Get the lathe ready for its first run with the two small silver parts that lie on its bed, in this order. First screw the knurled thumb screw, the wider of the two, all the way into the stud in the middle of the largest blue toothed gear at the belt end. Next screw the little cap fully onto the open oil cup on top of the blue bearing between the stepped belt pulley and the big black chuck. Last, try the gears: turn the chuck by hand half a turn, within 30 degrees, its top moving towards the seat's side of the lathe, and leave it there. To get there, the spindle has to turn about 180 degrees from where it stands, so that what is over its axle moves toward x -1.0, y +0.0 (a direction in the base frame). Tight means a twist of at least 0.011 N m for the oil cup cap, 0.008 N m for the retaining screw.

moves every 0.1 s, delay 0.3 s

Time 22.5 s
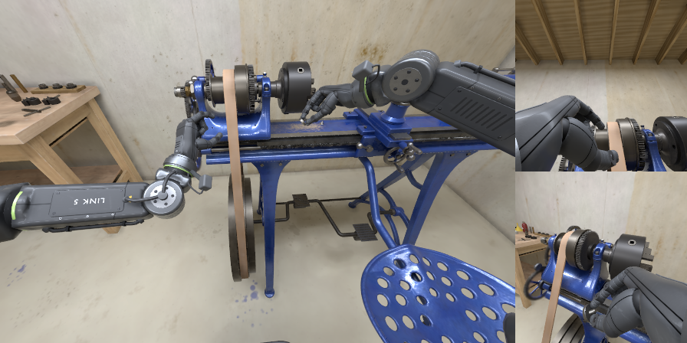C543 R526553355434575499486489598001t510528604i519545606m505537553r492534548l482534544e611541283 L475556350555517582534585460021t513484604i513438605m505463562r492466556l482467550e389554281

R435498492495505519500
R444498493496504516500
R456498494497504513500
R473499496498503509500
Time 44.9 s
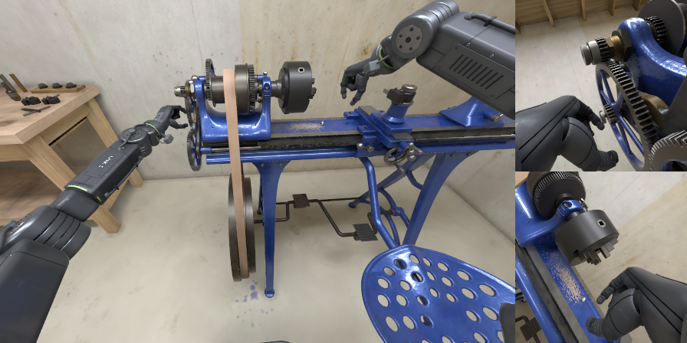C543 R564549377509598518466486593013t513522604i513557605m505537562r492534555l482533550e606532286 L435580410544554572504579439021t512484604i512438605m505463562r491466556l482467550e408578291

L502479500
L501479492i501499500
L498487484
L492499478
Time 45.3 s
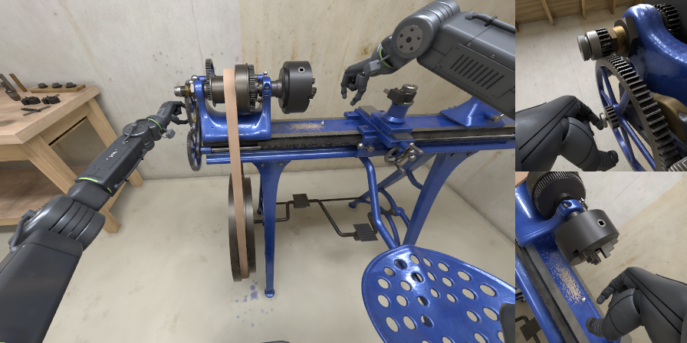C543 R564549377509598518466486593013t513522604i513557605m505537562r492534555l482533550e606532286 L435577414544554572504579439023t512484604i512435605m505463562r491466556l482467550e412575294

L493511480i501503500
L500519488i501504500
L506519499i500502500
L508513509
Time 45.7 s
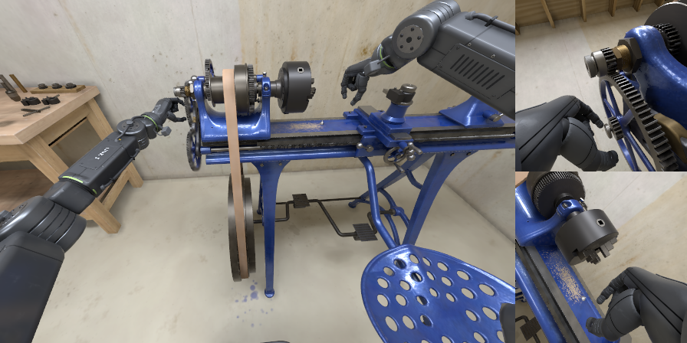C543 R564549377509598518466486593013t513522604i513557605m505537562r492534555l482533550e605532286 L433575409544554572504579439023t512484604i513435605m505463562r491466556l482467550e404574290

L506504514i499500500
L504497515i500499500
L503489513
L502483507
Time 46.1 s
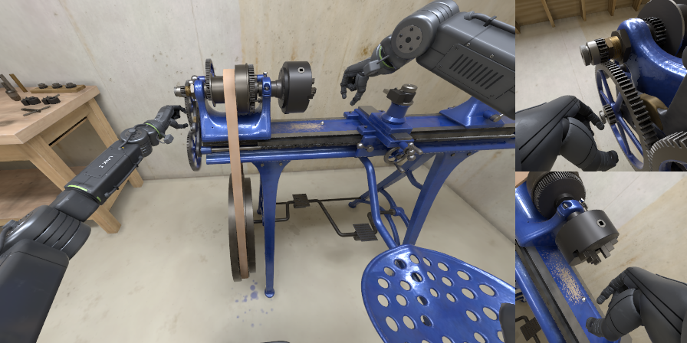C543 R564549377509598518466486593013t513522604i513557605m505537562r492534555l482533550e606532286 L435580410544554572504579439021t512484604i512438605m505463562r491466556l482467550e408578291

L502479500i501498500
L501480492
L498487484
L492499478
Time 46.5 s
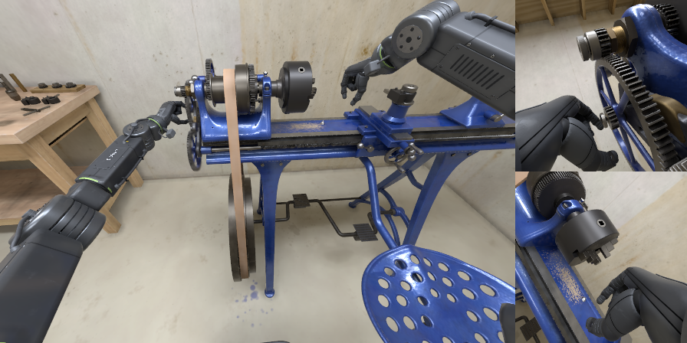C543 R564549377509598518466486593013t513522604i513557605m505537562r492534555l482533550e606532286 L435576414544554572504579439023t512484604i512435605m505463562r491466556l482467550e412575294

L493510480i501503500
L500519488i501504500
L507519499i500501500
L508513509
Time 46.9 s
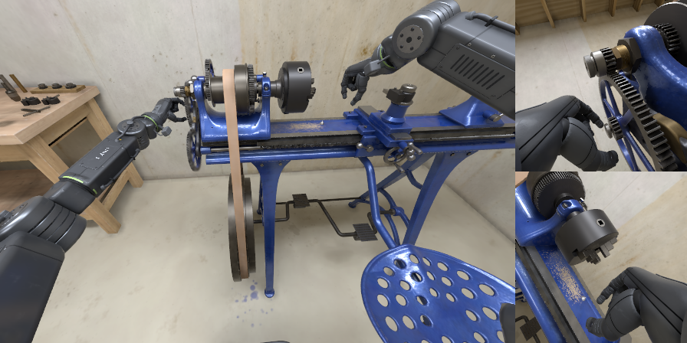C543 R564549377509598518466486593013t513522604i513557605m505537562r492534555l482533550e605532286 L433575409544554572504579439023t512484604i513436605m505463562r491466556l482467550e404574290

L506504514
L504497516
L503489513
L503483507
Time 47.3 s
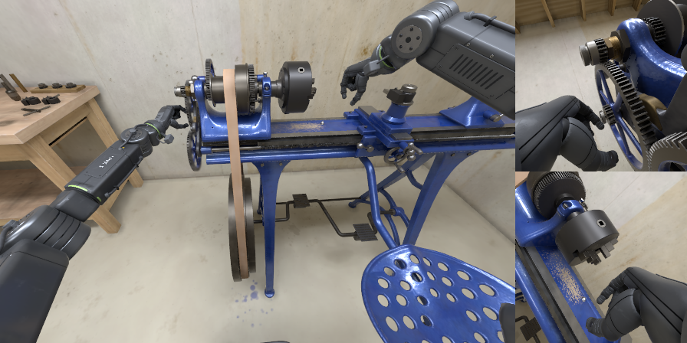C543 R564549377509598518466486593013t513522604i513557605m505537562r492534555l482533550e606532286 L435580410544554572504579439022t512484604i513438605m505463562r491466556l482467550e408578291

L502480499
L501480491
L498486484
L492498478
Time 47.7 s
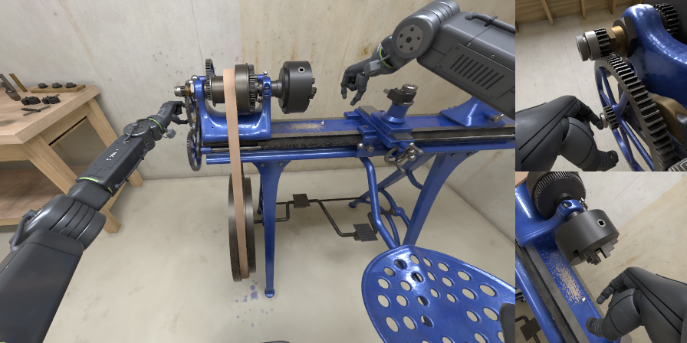C543 R564549377509598518466486593013t513522604i513557605m505537562r492534555l482533550e606532286 L435577414544554572504579439023t512484604i512435605m505463562r491466556l482467550e412575294

L490506480i501504500
hold
Li500501500
L499500497
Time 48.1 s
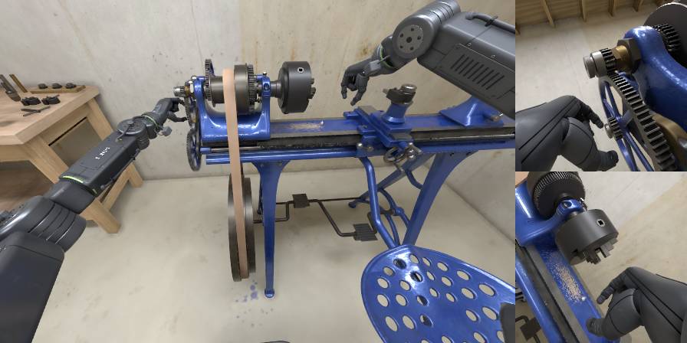C543 R564549377509598518466486593013t513522604i513557605m505537562r492534555l482533550e605532286 L433574409544554572504579439022t512484604i513436605m505463562r491466556l482467550e404574290

hold
R500499498
L501500499
L505507500
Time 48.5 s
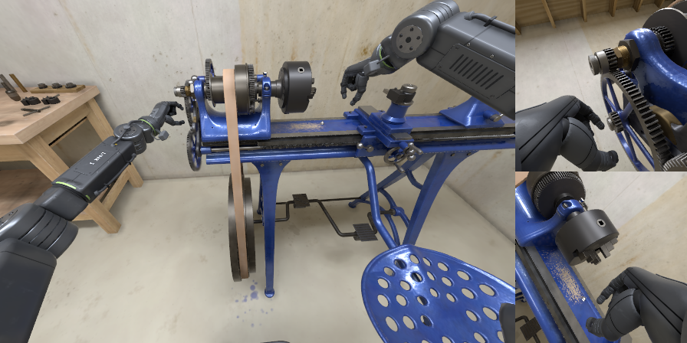C543 R564549377509598518466486593013t513522604i513557605m505537562r492534555l482533550e605532286 L433576407544554572504579439022t512484604i513437605m505463562r491466556l482467550e402575288

L510514503
L509513507
L506507512
L503500513
L502495512i500499500
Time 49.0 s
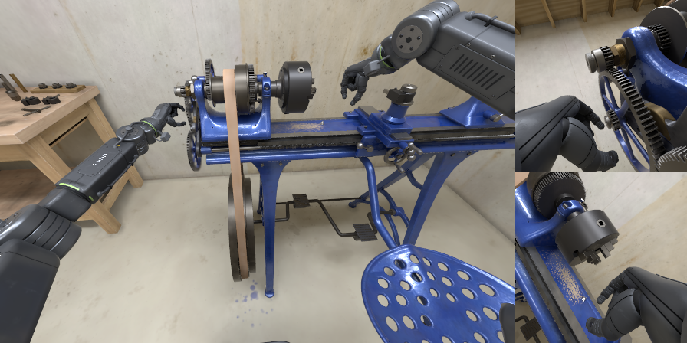C543 R564549377509598518466486593013t513522604i513557605m505537562r492534555l482533550e606532286 L434579408544554572504579439022t512484604i513437605m505463562r491466556l482467550e405577290

L502490509
L502486506i500498500
L502483500
L502483495
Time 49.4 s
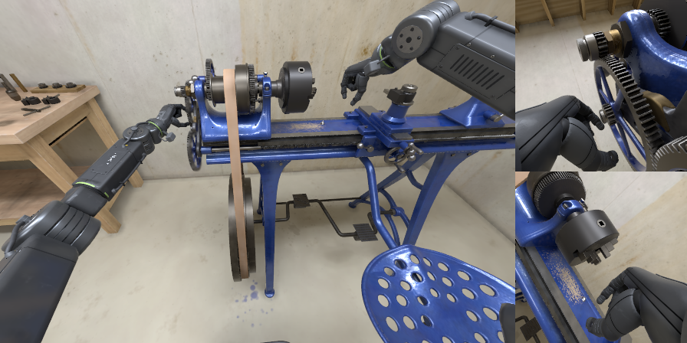C543 R564549377509598518466486593013t513522604i513557605m505537562r492534555l482533550e606532286 L435579413544554572504579439021t512484604i512438605m505463562r491466556l482467550e412577294

L501484490i501500501
L500489486
L496498483i501502500
L492508482
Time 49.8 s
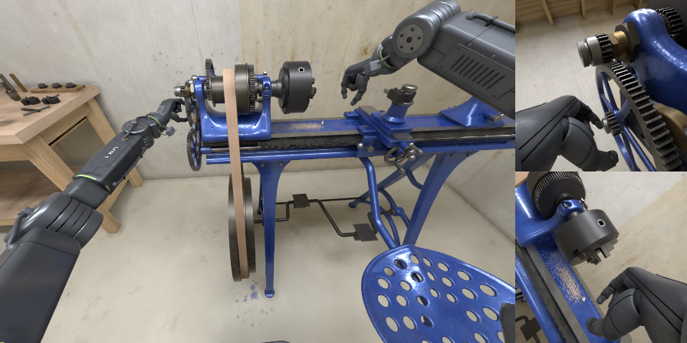C543 R564549377509598518466486593013t513522604i513557605m505537562r492534555l482533550e606532286 L435575413544554572504579439023t512484604i512434605m505463562r491466556l482467550e410573293

L496518487i500502500
L504521495500500500500i500502500
L507516505i500501500e519516507
L506508512e526510512
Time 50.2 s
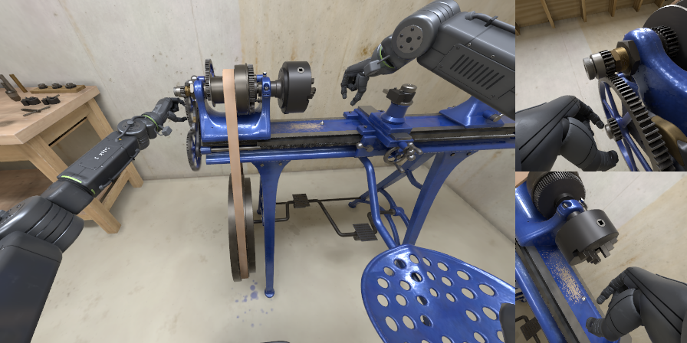C543 R564549377509598518466486593013t513522604i513557605m505537562r492534555l482533550e605532286 L434575409544554572504579439022t512484604i513436605m505463562r491466556l482467550e403574289

L503500513e526503515
L502496512i500499500
L502490509
L502486505
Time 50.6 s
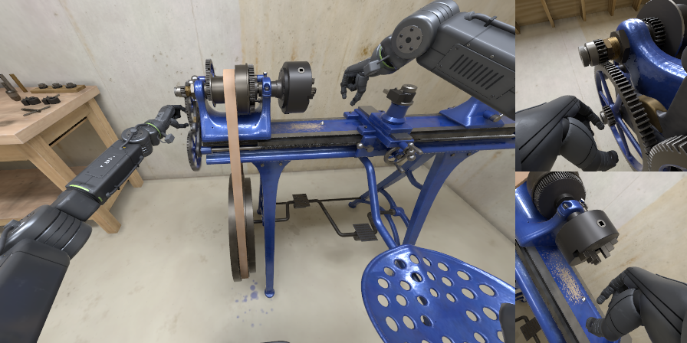C543 R564549377509598518466486593013t513522604i513557605m505537562r492534555l482533550e606533286 L435580411544554572504579439021t512484604i513438605m505463562r491466556l482467550e410579292

L502484500
L502483496i501499500
L501484490
L500487486
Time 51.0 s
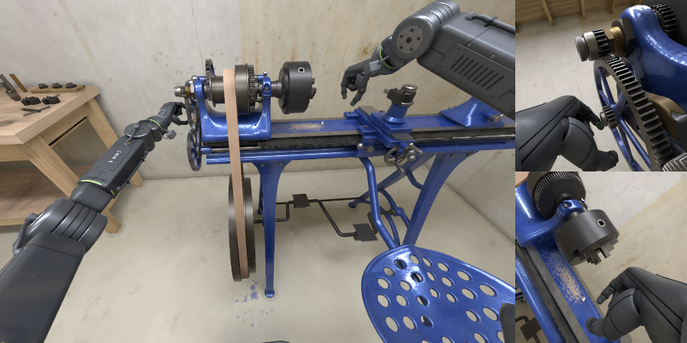C543 R564549377509598518466486593013t513522604i513557605m505537562r492534555l482533550e606533286 L435577414544554572504579439022t512484604i512437605m505463562r491466556l482467550e413576294

L496497482i501502500
L492508482
L496517487i500502500
L504521495
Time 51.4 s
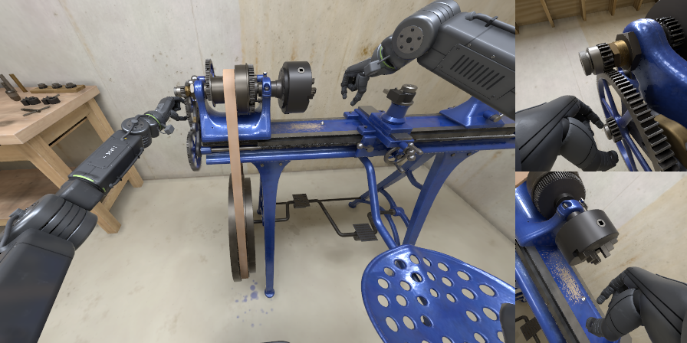C543 R564549377509598518466486593013t513522604i513557605m505537562r492534555l482533550e606533286 L435573411543554572504579439023t512484604i513435605m505463562r491466556l482467550e406574292

L507515505
L506508511
L503500513
L502495512
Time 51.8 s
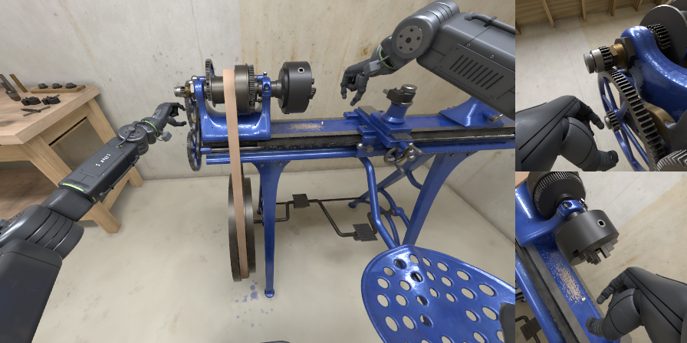C543 R564549377509598518466486593013t513522604i513557605m505537562r492534555l482533550e606533286 L435579408544554572504579439022t512484604i513437605m505463562r491466556l482467550e406578290

L501490509i500497500
L501486506
L502483501
L502482496
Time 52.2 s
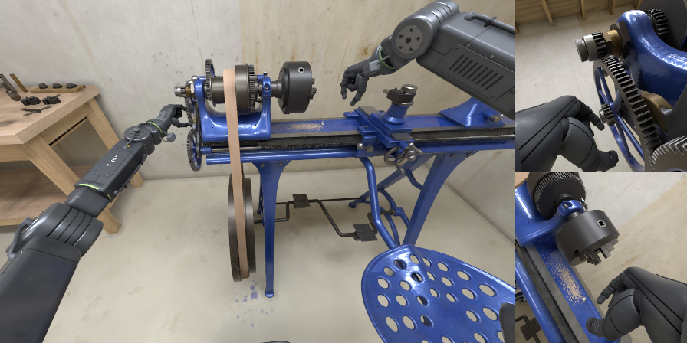C543 R564549377509598518466486593013t513522604i513557605m505537562r492534555l482533550e606533286 L435579413544554572504579439021t512484604i513439605m505463562r491466556l482467550e412578294

L501484490i501498501
L500488486
L495498482
L491506481
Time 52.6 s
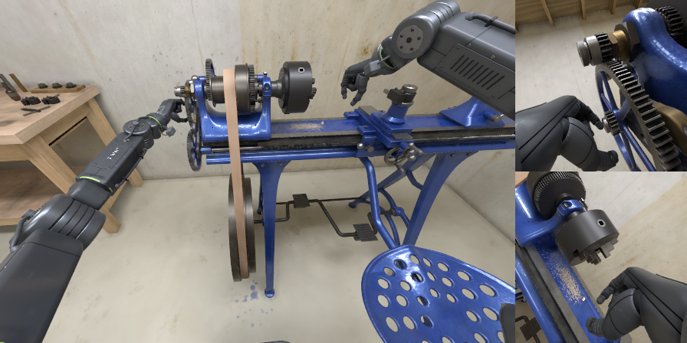C543 R564549377509598518466486593013t513522604i513557605m505537562r492534555l482533550e606533286 L436575413544554572504579439023t512484604i512435605m505463562r491466556l482467550e411574294

L491508485i500502499
hold
hold
hold
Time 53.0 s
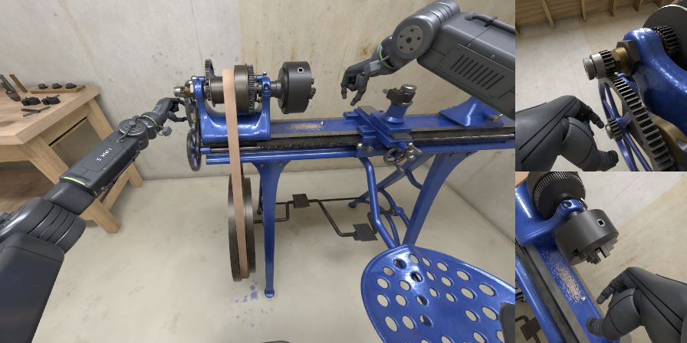C543 R564549377509598518466486593013t513522604i513557605m505537562r492534555l482533550e606533286 L434575409543554572504579439023t512484604i513435606m505463562r491466556l482467550e403575289

hold
hold
hold
hold
L501499499
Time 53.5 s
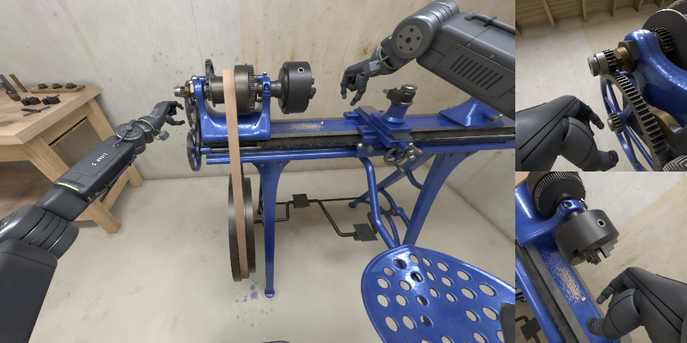C543 R564549377509598518466486593013t513522604i513557605m505537562r492534555l482533550e606533286 L433575407544554572504579439022t512484604i513437605m505463562r491466556l482467550e403575288

hold
hold
L500499499
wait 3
Rt500497501i500504501
Rt499487502i499515502
Rt500476501i500525500
Rt500473498i500526497
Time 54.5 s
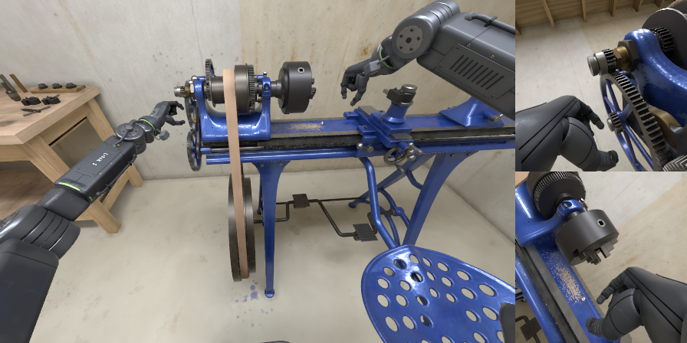C543 R564549377509598518466486593013t513522604i513557605m505537562r492534555l482533550e606533286 L433576408544554572504579439022t512484604i513437605m505463562r491466556l482467550e403575289

Rt501479497i501518497
Rt500489497
hold
hold
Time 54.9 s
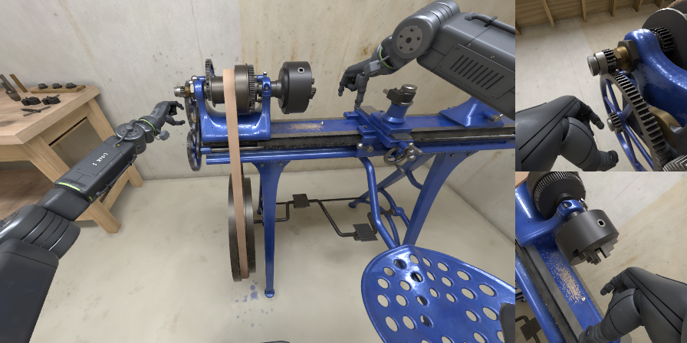C543 R564549377509598518466486593051t513497605i512584605m505537562r492534555l482533550e606533286 L433576408544554572504579439022t512484604i513437605m505463562r491466556l482467550e403575289

hold
R500503504500499499500t500508501i499491501 L496499497t500506500i500495500
R500508509501499497500t500512497i499485493 L491499495t500511500i500489500
R500515517501499495500t500516491i500485490e489500511 L484499491t500516500i500485500
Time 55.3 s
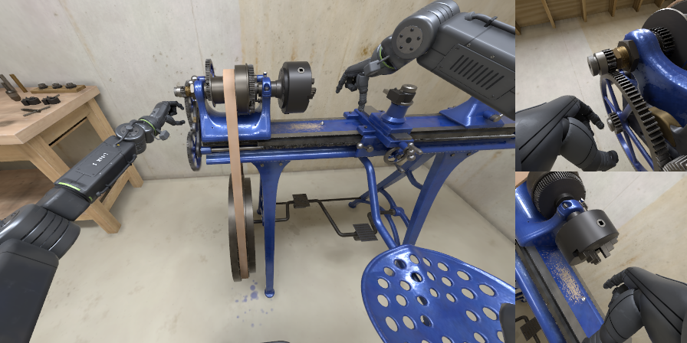C543 R564549377509598518466486593061t513490603i513589604m505537562r492534555l482533550e606533286 L433575408544554572504579439022t512484604i513437605m505463562r491466556l482467550e403575289

R501521523501499493500t500513487i501489487 L479497487t500513500i500487500
R501524527501499492500t500510490i501490493 L476493477
R501525528502499492500t501510495i501489497 L475488468
R501525528502499492500t501511498i501491499 L477485459
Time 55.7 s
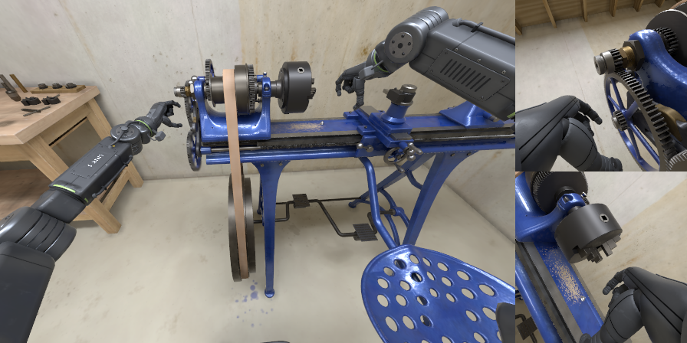C543 R564554382513597519464487592035t513507596i513571595m505537562r492534555l482533550e603533289 L429575406544554572504579439044t512499604i513422605m505463562r491466556l482467550e400576287

R501525528502498492500t500503499i500496499 L479482455
R501525527502498493500i500498500 L480482452
R501524526502499494500t500500499i500499500 L481483453
R500524524502499495500t500502500 L484485459
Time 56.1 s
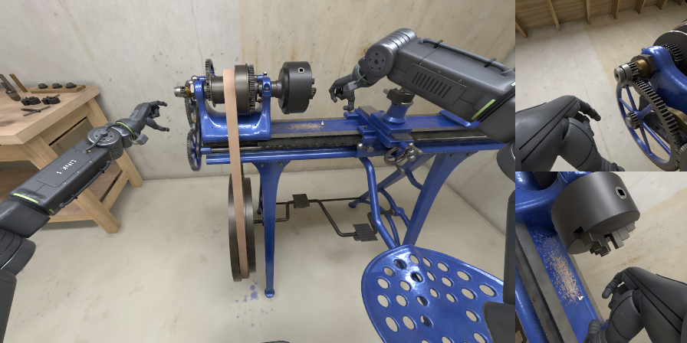C543 R565562392522595520461489592019t514517591i514560591m505537562r492534555l482533550e597535295 L421571394543554573504579439049t512502604i513419605m505463562r491466556l482467550e388571276

R499522523501500495500t501503500 L488487468
R499521521t500501500i500498500 L493492480
R498520519501500498500t501504499i501495498m500500499r500500499l500500499
R498519517t500501500i500499500m500499500r499500500l500500501
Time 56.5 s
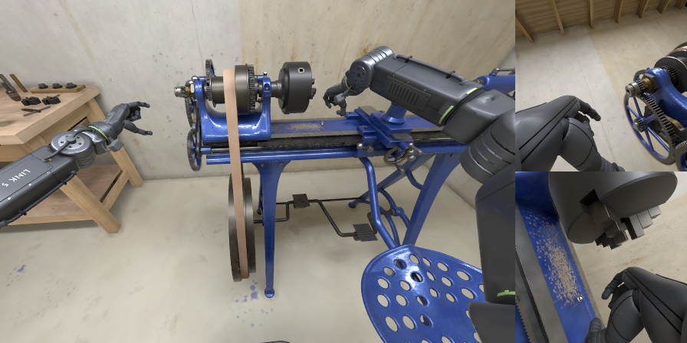C543 R566570401527594522460491591018t513518590i514559591m505537562r492534555l482533550e590539301 L415566381543554573504579439049t512502604i513419605m505463562r491466556l482467550e379566263

R498517515t500501500i500501500m500500501r500500501 L501498498
R498517514m500500501r500500501l500500501
R497516514
R498514512
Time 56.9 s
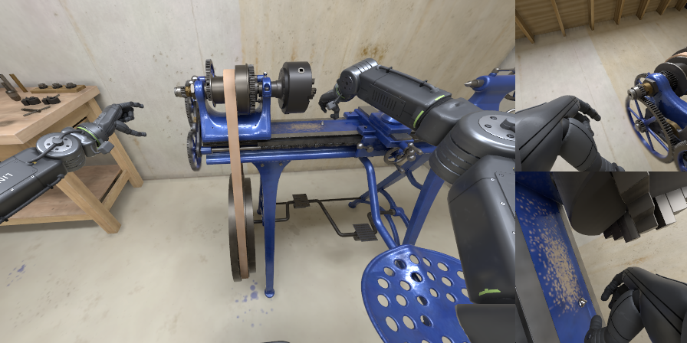C543 R565577407529593522459491591014t514520590i514557591m505536562r491534555l482533550e583543305 L414566379544554572504579439049t512502604i513419605m505463562r491466556l482467550e377565261

R498511508
R499507504
hold
hold
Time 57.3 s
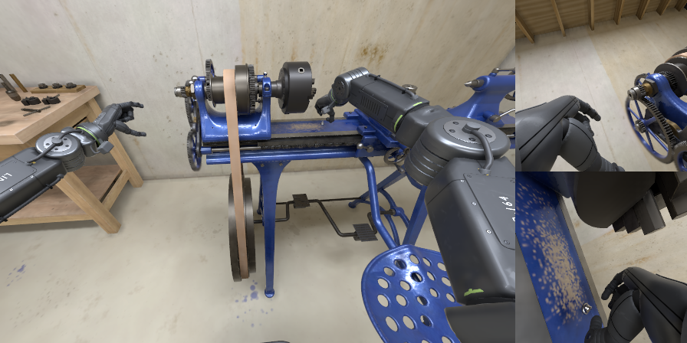C543 R564582412529593522459491591015t514520590i514558591m505537563r492534556l482533550e577546308 L414566378544554572504579439049t512502604i513419605m505463562r491466556l482467550e378565261

hold
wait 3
R501498498
hold
hold
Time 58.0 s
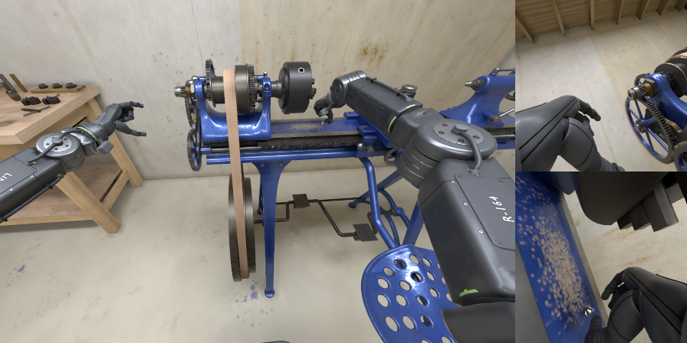C543 R564583413529593522459491591015t514520590i514558591m505537563r492534556l482533550e576547309 L414566379544554572504579439049t512502604i513419605m505463562r491466556l482467550e378565261

R501499498
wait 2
R501502499
R501505499500500499500
R501509499
R501511500
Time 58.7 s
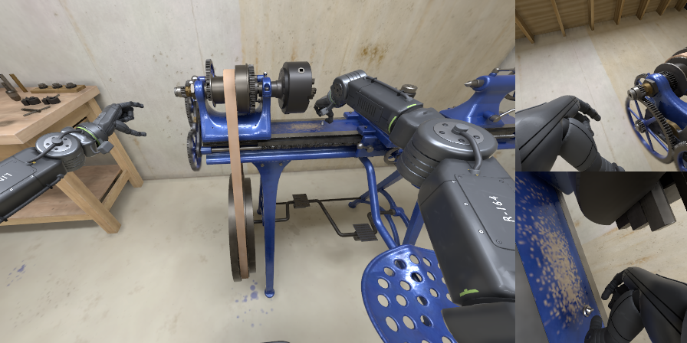C543 R564583413529593522459491591015t514520590i514558591m505537563r492534556l482533550e576547309 L414566379544554572504579439049t512502604i513419605m505463562r491466556l482467550e378565261

R501511500
R501510499
R500507498
R500505498
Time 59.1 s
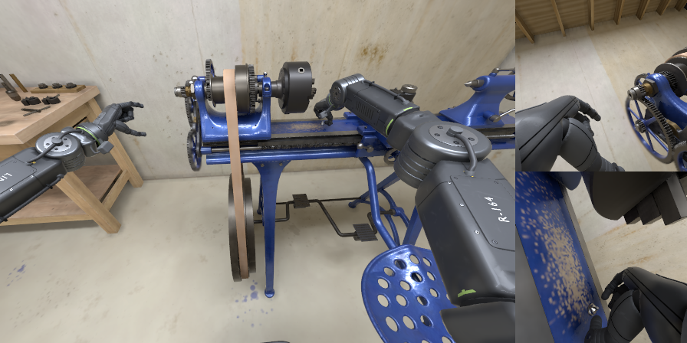C543 R565586413530593522459491591015t514520590i514558591m505537563r492534556l482533550e575549309 L414566379544554572504579439049t512502604i513419605m505463562r491466556l482467550e378565261

hold
Ri500501501
Rt501500501
hold
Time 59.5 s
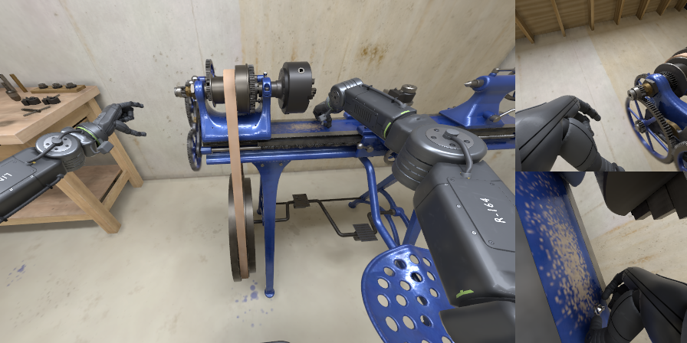C543 R565588414530593522459491591015t513520590i514559591m505537563r492534556l482533550e575550310 L414565379544554572504579439049t512502604i513419605m505463562r491466556l482467550e378565261

hold
Rt501504501i500496501
hold
Rt501504500i500495500
Rt501503500i501495500
Ri501495500
hold
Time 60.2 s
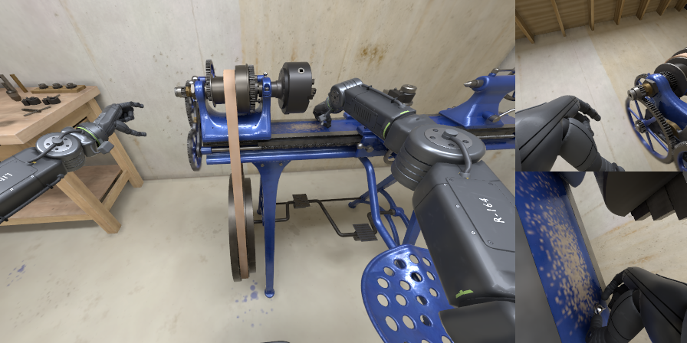C542 R564588414530593522459491591011t513523591i514556591m505537563r492534556l482533550e575550310 L414566379544554572504579439049t512502604i513419605m505463562r491466556l482467550e378565261

Rt501502500i500496500
Rt501503500i499500500
Rt501499500i500499500
Rt501502499i501496498m500500498r500500498l500500498
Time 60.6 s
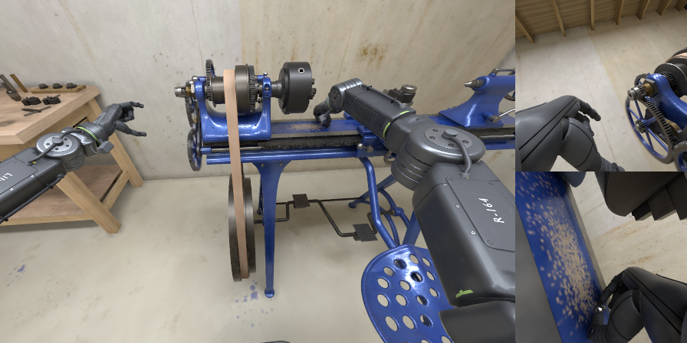C543 R564588414530593522459491591006t514525590i515551591m505537563r492534556l482533550e575550310 L414566379544554572504579439049t512502604i513419605m505463562r491466556l482467550e378565261

Rm500500497
Rt501503499i501495498r500500497
Rm500500497l501500498
Rm500500497r500500498
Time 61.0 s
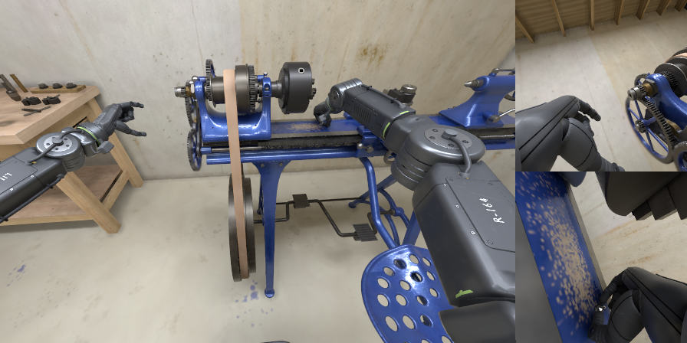C543 R565588414530593522459491591005t514525589i515551591m505537562r492534555l482533549e575550310 L414566379544554572504579439049t512502604i513419605m505463562r491466556l482467550e378565261

Rt501504499i501494498r500500498l501500498
Ri501494497m500500497r500500498l500500498
hold
R501500498m500500498r500500498l500500498
R501497498m500500498r500500498
R501492497
R501486494i501495498m500501498r500501498l500501499e504490498
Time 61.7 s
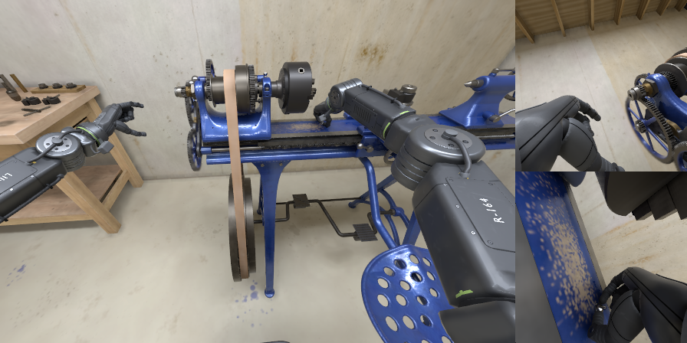C543 R565588414530593522459491591005t514526590i515551591m505537556r492533551l482533546e575550310 L414566379544554572504579439049t512502604i513419605m505463562r491466556l482467550e378565261

R500477480t500502499i500497499m500501499r500501499
R499471463i500498499m500500501r500502500
R499467450m500500502l500500501
R499466443i500497499
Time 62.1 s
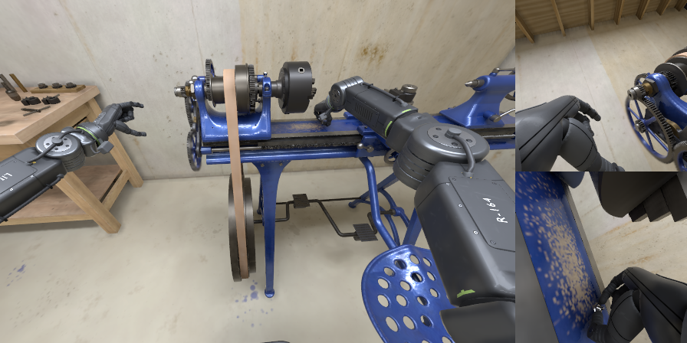C543 R564585413530593522459491591006t514525590i516550591m505537553r492534549l482533544e578546308 L414566378544554572504579439049t512502604i513419605m505463562r491466556l482467550e378565261

R498465441t501503498i501496498e543478468
R497466443t500504498l500501500e536481469
R498471450i501495498m500500499r499501499l500501499e527485474
R499477461t500505498i501494497m500500498r499501498
